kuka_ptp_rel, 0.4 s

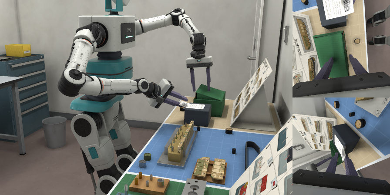R joints 18 62 -52 125 -146 17 133, 446 -97 94, 59 69 -41, -58 0 -82, 27. L joints 107 24 -119 93 99 -65 -27, 509 115 113, 12 0 -99, -99 3 -12, 66. Torso joints 377. Base. Camera 675 -1444 483, -28 92 -26, 96 29 0

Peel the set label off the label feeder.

R: PTP_REL {A1 0.05, A2 0.02, A3 -0.05, A4 -0.01, A5 0.00, A6 -0.03, A7 0.03}
R: GRIP(0.0)
L: PTP_REL {A1 -2.95, A2 -1.37, A3 1.27, A4 -5.62, A5 4.52, A6 -3.24, A7 -5.61}
L: GRIP(65.7)
